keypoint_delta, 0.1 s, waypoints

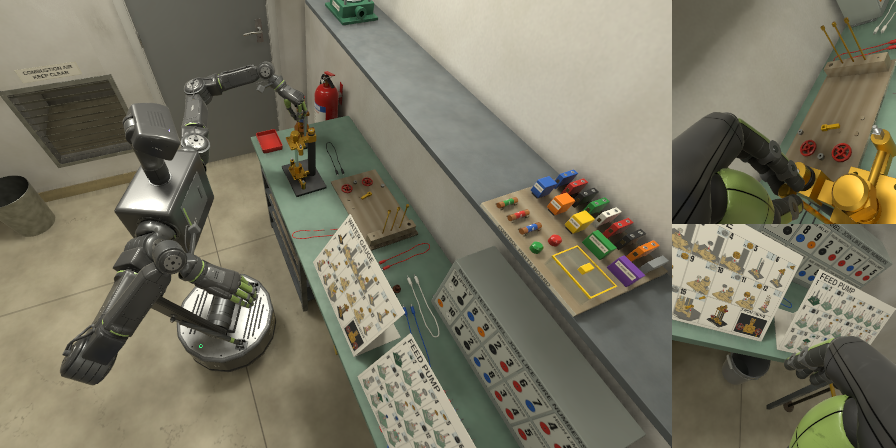R -252 908 437, -1 100 0, 100 1 -7, 96, tips 15 -12 123, 21 106 124, 4 106 125, -13 107 122, -28 104 102. L -128 950 1289, 16 98 -10, -93 18 33, 2, tips 15 -38 124, 24 -52 125, 6 -58 125, -10 -43 56, -22 -42 51. Base. Camera 2114, 3 80 60, 100 -4 0

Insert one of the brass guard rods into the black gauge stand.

R499500500502500502502499500t500500500 L500519500504499498495501501t499486495i500502500m500512494r500500500l500500500 B500500500
